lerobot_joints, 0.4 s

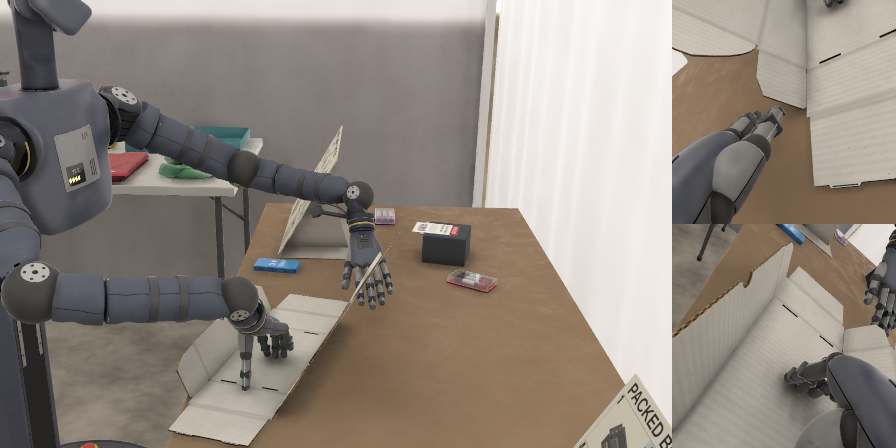R joints 57 37 -71 76 100 -61 -64, 549 -132 795, 1 3 -100, 2 100 3, 96, tips 15 -13 123, 21 106 124, 5 105 125, -13 107 122, -28 104 102. L joints 56 31 -50 53 85 -67 -60, 648 237 802, -1 3 -100, -42 91 3, 29, tips 55 -104 75, 27 -143 97, 4 -153 102, -18 -145 98, -40 -123 85. Torso joints 676. Base. Camera 1026 -1304 1516, -26 91 -33, 96 27 1
{"right_j1.pos": 57.2, "right_j2.pos": 37.2, "right_j3.pos": -70.5, "right_j4.pos": 76.4, "right_j5.pos": 99.6, "right_j6.pos": -60.8, "right_j7.pos": -63.6, "right_grip.pos": 100, "right_thumb_x.pos": 14.9, "right_thumb_y.pos": -13.0, "right_thumb_z.pos": 122.7, "right_index_x.pos": 21.4, "right_index_y.pos": 105.9, "right_index_z.pos": 124.1, "right_middle_x.pos": 4.6, "right_middle_y.pos": 104.6, "right_middle_z.pos": 125.4, "right_ring_x.pos": -12.7, "right_ring_y.pos": 106.7, "right_ring_z.pos": 121.5, "right_little_x.pos": -27.7, "right_little_y.pos": 104.2, "right_little_z.pos": 102.3, "left_j1.pos": 55.8, "left_j2.pos": 31.2, "left_j3.pos": -50.4, "left_j4.pos": 53.3, "left_j5.pos": 85.1, "left_j6.pos": -67.2, "left_j7.pos": -59.6, "left_grip.pos": 31, "left_thumb_x.pos": 55.0, "left_thumb_y.pos": -103.8, "left_thumb_z.pos": 74.5, "left_index_x.pos": 27.0, "left_index_y.pos": -143.1, "left_index_z.pos": 97.0, "left_middle_x.pos": 3.9, "left_middle_y.pos": -153.2, "left_middle_z.pos": 102.4, "left_ring_x.pos": -17.8, "left_ring_y.pos": -144.8, "left_ring_z.pos": 97.8, "left_little_x.pos": -40.4, "left_little_y.pos": -122.5, "left_little_z.pos": 84.9, "t1.pos": 676.4, "forward.pos": 0.0, "left.pos": 0.0, "turn_left.pos": 0.0}

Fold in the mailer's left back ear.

{"right_j1.pos": 57.3, "right_j2.pos": 35.9, "right_j3.pos": -71.9, "right_j4.pos": 74.8, "right_j5.pos": 98.1, "right_j6.pos": -61.1, "right_j7.pos": -62.7, "right_grip.pos": 100, "right_thumb_x.pos": 15.9, "right_thumb_y.pos": -10.4, "right_thumb_z.pos": 123.6, "right_index_x.pos": 21.4, "right_index_y.pos": 105.9, "right_index_z.pos": 124.4, "right_middle_x.pos": 1.6, "right_middle_y.pos": 111.1, "right_middle_z.pos": 126.4, "right_ring_x.pos": -12.8, "right_ring_y.pos": 106.5, "right_ring_z.pos": 122.0, "right_little_x.pos": -27.6, "right_little_y.pos": 104.2, "right_little_z.pos": 102.5, "left_j1.pos": 55.5, "left_j2.pos": 27.3, "left_j3.pos": -52.2, "left_j4.pos": 51.9, "left_j5.pos": 82.7, "left_j6.pos": -66.4, "left_j7.pos": -58.9, "left_grip.pos": 31, "left_thumb_x.pos": 55.1, "left_thumb_y.pos": -103.7, "left_thumb_z.pos": 74.6, "left_index_x.pos": 26.9, "left_index_y.pos": -142.6, "left_index_z.pos": 97.4, "left_middle_x.pos": 3.9, "left_middle_y.pos": -153.3, "left_middle_z.pos": 102.3, "left_ring_x.pos": -17.9, "left_ring_y.pos": -144.8, "left_ring_z.pos": 97.9, "left_little_x.pos": -40.4, "left_little_y.pos": -122.6, "left_little_z.pos": 84.8, "t1.pos": 675.6, "forward.pos": 0.0, "left.pos": 0.0, "turn_left.pos": 0.0}
